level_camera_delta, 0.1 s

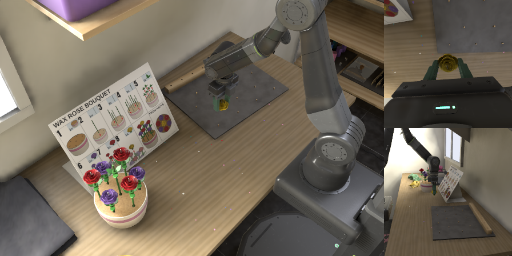R 108 1015 995, 0 100 1, 72 -1 69, 48. Base. Camera 1988, 0 76 65, 100 0 0

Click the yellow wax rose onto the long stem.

R462481464499499500494 B500500500
